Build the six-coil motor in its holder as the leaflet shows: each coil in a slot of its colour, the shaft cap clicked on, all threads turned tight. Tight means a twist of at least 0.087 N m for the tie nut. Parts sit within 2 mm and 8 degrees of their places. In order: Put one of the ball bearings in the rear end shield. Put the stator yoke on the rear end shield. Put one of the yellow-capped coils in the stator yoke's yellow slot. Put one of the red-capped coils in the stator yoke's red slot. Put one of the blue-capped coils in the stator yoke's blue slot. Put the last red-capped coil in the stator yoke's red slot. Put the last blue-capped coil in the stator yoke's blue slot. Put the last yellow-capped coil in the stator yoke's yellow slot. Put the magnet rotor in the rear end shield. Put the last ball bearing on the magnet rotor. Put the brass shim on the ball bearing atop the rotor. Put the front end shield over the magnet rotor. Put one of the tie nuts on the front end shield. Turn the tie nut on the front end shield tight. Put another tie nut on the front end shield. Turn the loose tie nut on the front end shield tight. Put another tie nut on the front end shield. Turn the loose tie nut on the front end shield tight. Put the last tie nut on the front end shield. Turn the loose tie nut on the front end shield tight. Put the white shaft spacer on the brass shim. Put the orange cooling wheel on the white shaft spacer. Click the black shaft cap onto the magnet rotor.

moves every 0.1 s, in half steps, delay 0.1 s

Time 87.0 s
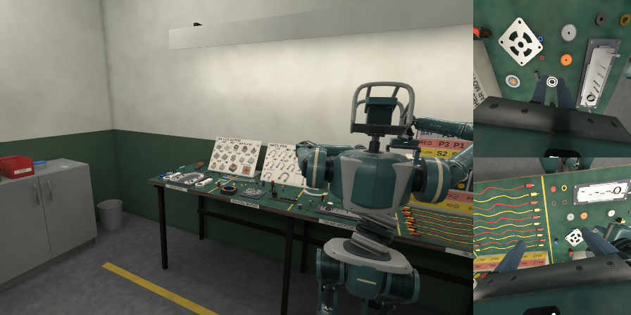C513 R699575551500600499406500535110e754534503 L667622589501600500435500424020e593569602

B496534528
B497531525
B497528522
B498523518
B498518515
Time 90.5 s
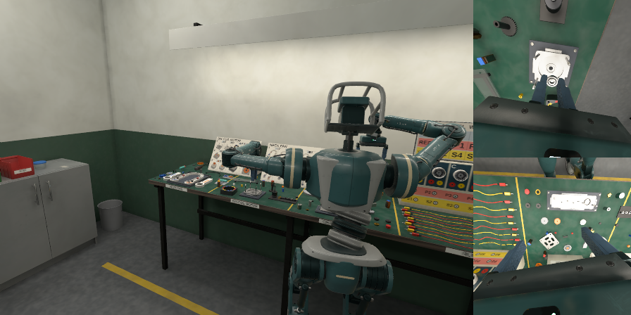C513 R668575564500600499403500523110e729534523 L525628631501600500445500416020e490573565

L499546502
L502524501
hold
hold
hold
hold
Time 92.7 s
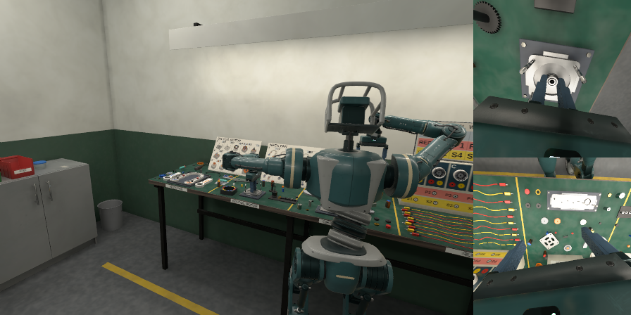C513 R669575564500600499403500523110e729534523 L525645632502600502445503416020e491577565

L501504502
L499504504
hold
L498502499
L499500498
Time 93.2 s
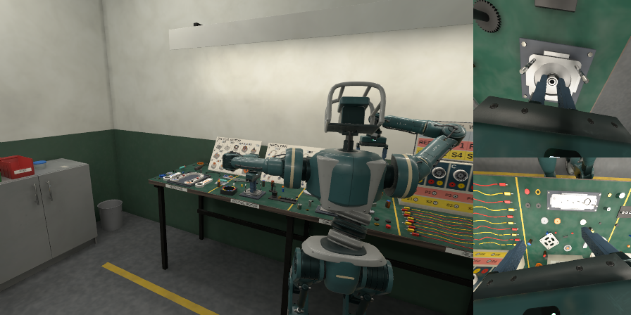C513 R668575564500600499403500523110e729534523 L525646632502600502445502416020e491577566

L497502495
L499500496
L501502496
L503502497
L505502497
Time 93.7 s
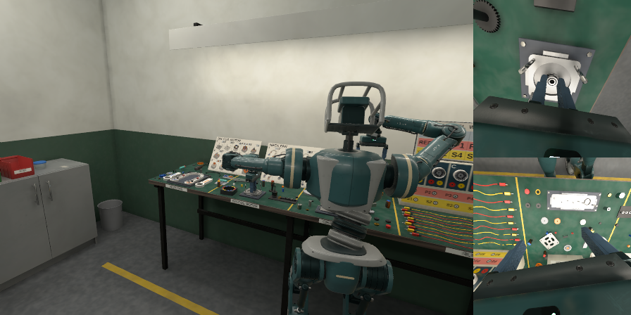C513 R668575564500600499403500523110e729534523 L525646632502600503445503416020e491577565

hold
L504500499
L504500501
L502500501
L500502500501500498500
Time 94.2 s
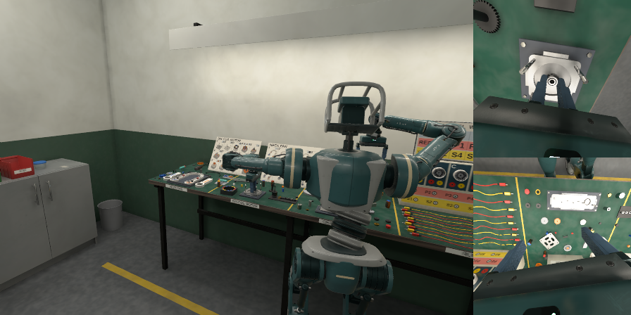C513 R668575564500600499403500523110e729534523 L525646632501600502445502416020e491577566

hold
hold
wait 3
L500504500500500500510
L500504500500500500505
hold
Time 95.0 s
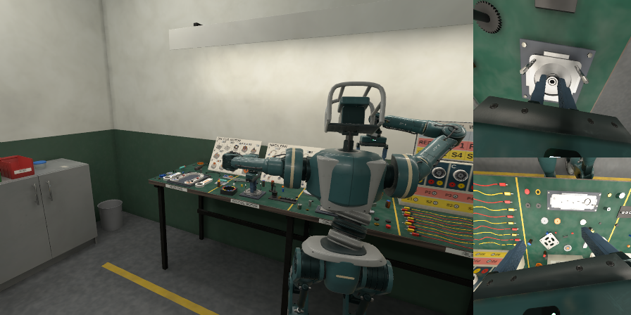C513 R669575564500600499403500523110e729534523 L525646632502600503445503416026e491577565

hold
L499496498
L499484498
L500464500
L500446500
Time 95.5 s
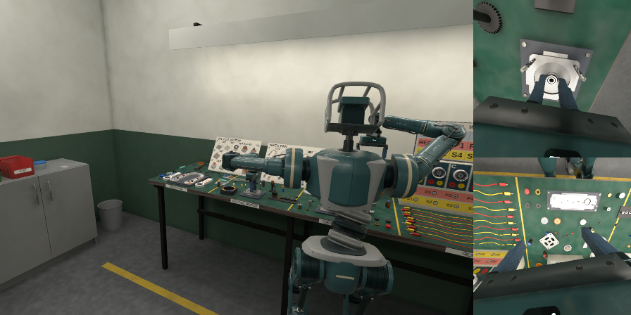C513 R668575564500600499403500523110e729534523 L525644632502600502445503416025e491577565

L500432500
L498422499e496478499
L499426498
L499442498
L500464500
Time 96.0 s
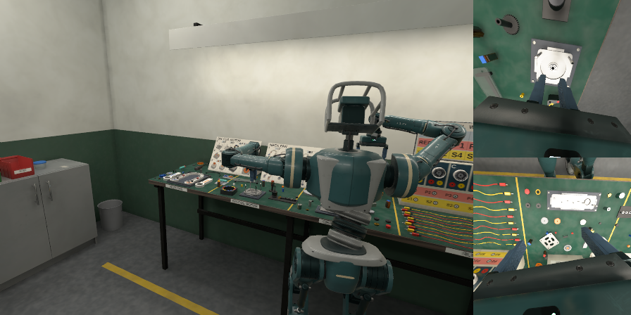C513 R669575564500600499403500523110e729533523 L525625632502600503445503416025e490573564

hold
hold
hold
hold
L478500504500496500513
L453500509499492502535
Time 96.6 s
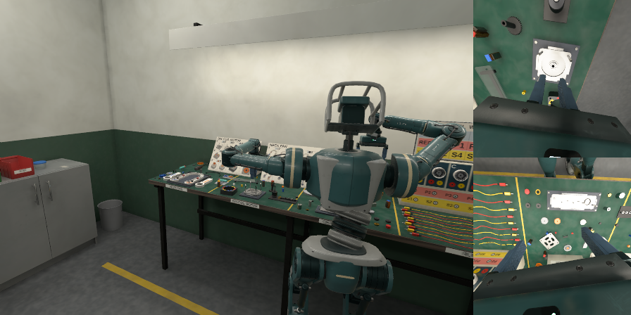C513 R669575564500600499403500523110e729534523 L525622632502600502445503416026e490572564

L425502513498490501500
L409502517498488501540
L399502518499484502537
L396502520499484502540
L398508520499484502540
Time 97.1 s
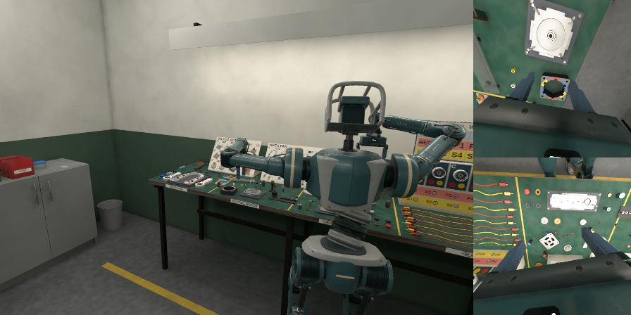C513 R668575564500600499403500523110e729534523 L503623636501600501456501410070e489572562

L407518519499486502535
L438542513499492502500
L473560507
L494560505499500502500
L499544502
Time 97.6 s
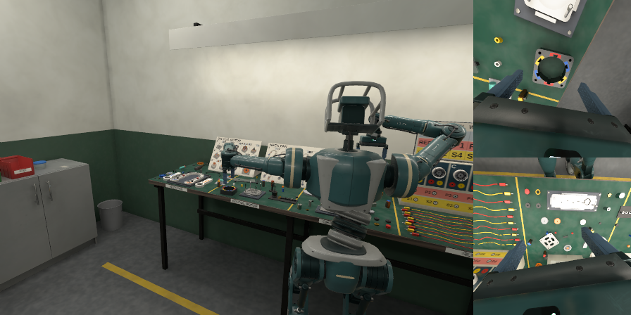C513 R668575564500600499403500523110e729534523 L487632639500600500463500407110e490574564

L502524501
hold
hold
hold
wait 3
L500514500500500500494
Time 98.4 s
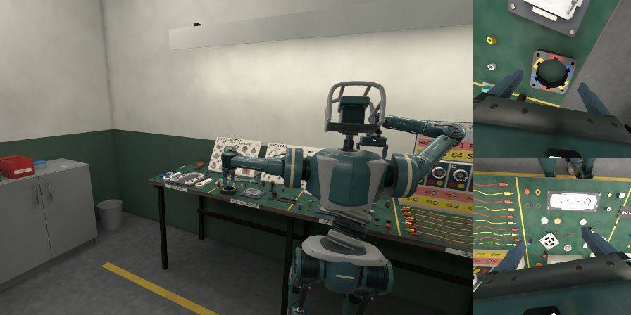C513 R668575564500600499403500523110e729534523 L487637639500600500463500407110e490576565

L499530502500500500491
L499542502
L499546502e504506507
L500538500e503504503
L502524501e502502501
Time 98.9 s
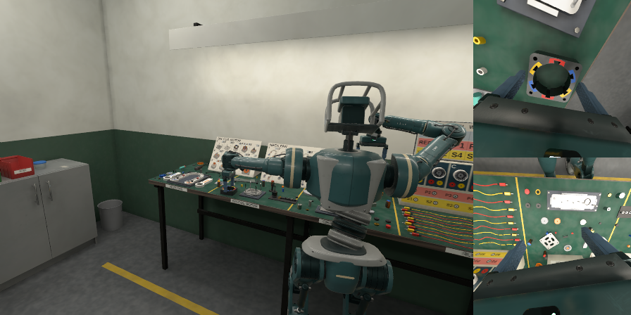C513 R668575564500600499403500523110e729534523 L487646639500600500463500407101e491577566

L502512501
L500504500
hold
L500500500500500500477
L500500500
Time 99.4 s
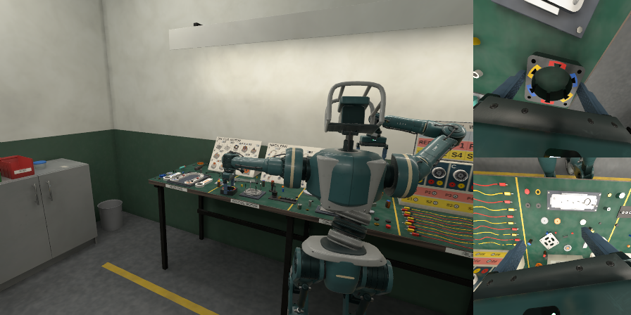C513 R668575564500600499403500523110e729534523 L487648639500600500463500407100e491577566

hold
hold
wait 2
L500482500
L500460500
L500430500
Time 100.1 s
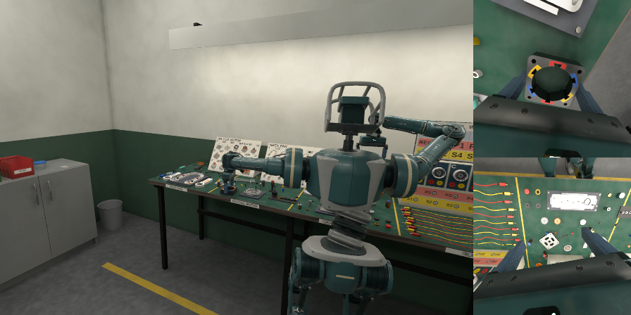C513 R668575564500600499403500523110e729534523 L487647639500600499463499407090e491577566

L501406498
L500400500
L500404500
L500424500
L501444498
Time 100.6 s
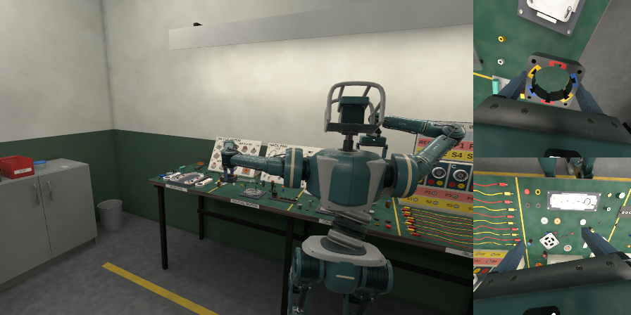C513 R668575564500600499403500523110e729534523 L487627639500600500463500407090e490573565

L502468499
hold
L500494500
hold
hold
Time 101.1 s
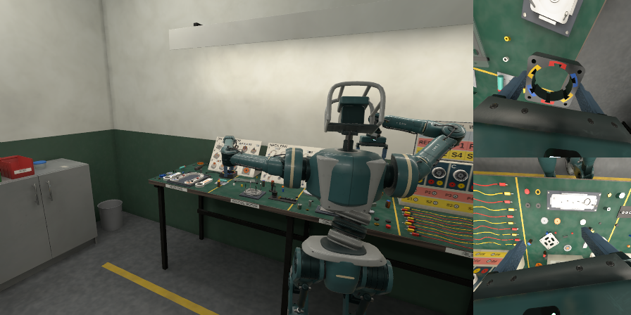C513 R668575564500600499403500523110e729534523 L487620639500600500463500407090e490571565

hold
hold
L502494499
L504492499
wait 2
L501494498
hold
L511492497500502500500
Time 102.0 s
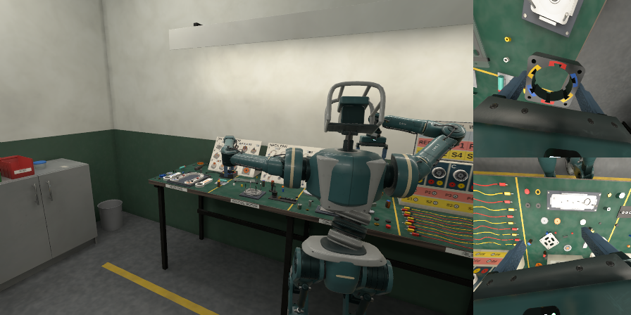C513 R668575564500600499403500523110e729534523 L487620639500600500463500407090e490571565

L528490496
L552488492500504500500
L572486490500508500500
L587482488500510500500
L595482488501510498500
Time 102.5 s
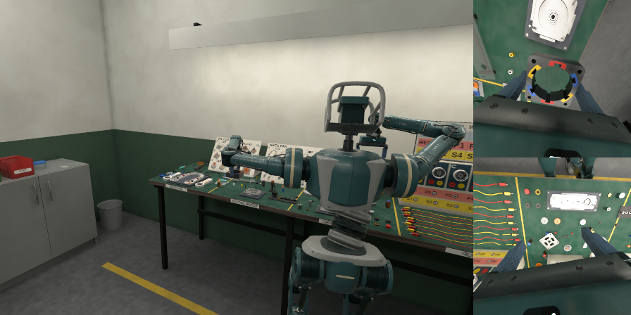C513 R668575564500600499403500523110e729534523 L499619638500600500459500409090e490571564

L591486487501508498500
L581490488500508500500e508492509
L557500492500506500500
L528514498
L509520498
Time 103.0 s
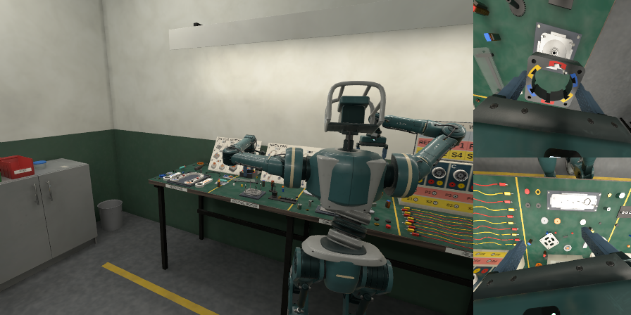C513 R668575564500600499403500523110e729533523 L519618635500600500453500412090e491571566

hold
L500496500
hold
hold
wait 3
L510500495502500501500
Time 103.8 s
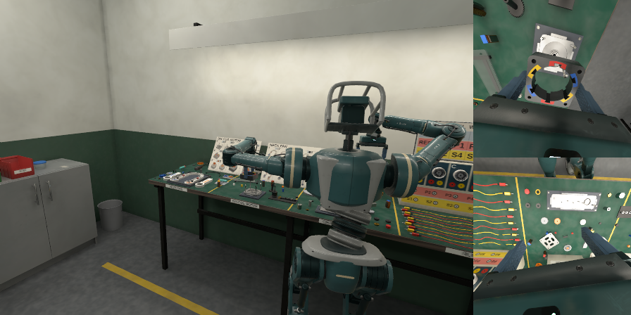C513 R668575564500600499403500523110e729533523 L519621635500600500453500412090e491571566

L520508489
L527514485504498501500
L528516483504498499500
L522516488
L515512492
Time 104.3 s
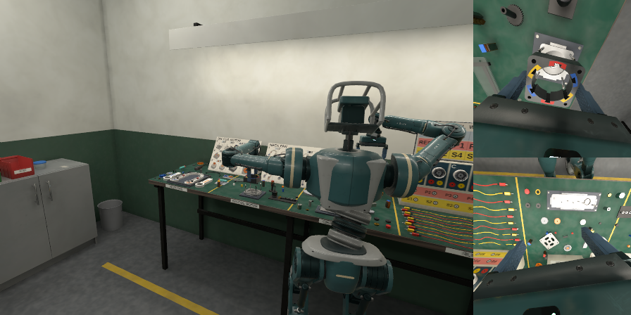C513 R668575564500600499403500523110e729533523 L524625632500600503454502411090e490572565

L507506496
hold
L501494498502500501500
hold
hold
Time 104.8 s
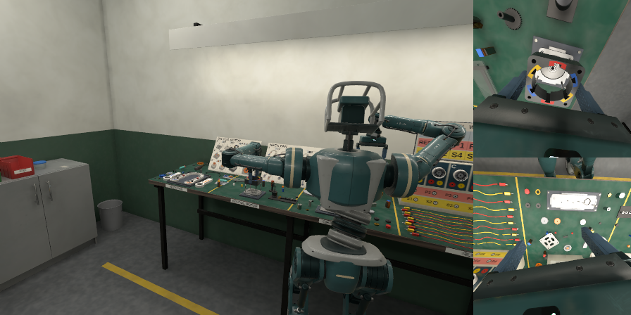C513 R668575564500600499403500523110e729533523 L526627632500600503454503411090e490573565

L499496502
L499500502
L499502502
L500502500
hold
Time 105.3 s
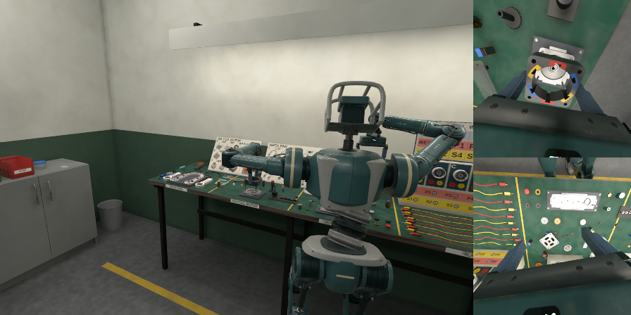C513 R668575564500600499403500523110e729533523 L525629632500600503454503411090e490573565

L501496498
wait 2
L501508498
L501522498
L500532500
L500532500
